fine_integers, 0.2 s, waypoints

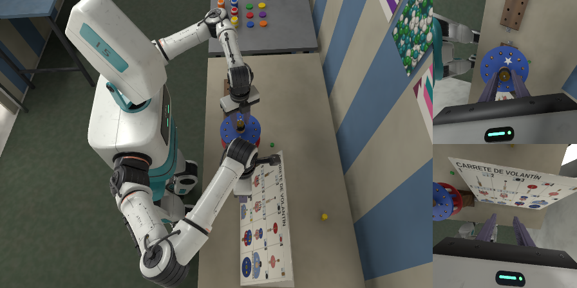R 379 -249 315, 0 0 -100, -8 -100 0, 48. L 392 47 249, 0 0 -100, 92 38 0, 37. Base. Camera 358 -588 1226, -5 49 -87, 100 -4 -8
37910,-24928,31488,31365,-1233,44,4821,39213,4705,24900,-17426,-26121,36,3728,0,0,0

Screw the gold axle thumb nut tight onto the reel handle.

37914,-24928,31482,31365,-1234,44,4821,39212,4707,25000,-13499,-28354,39,4328,-1,6,4
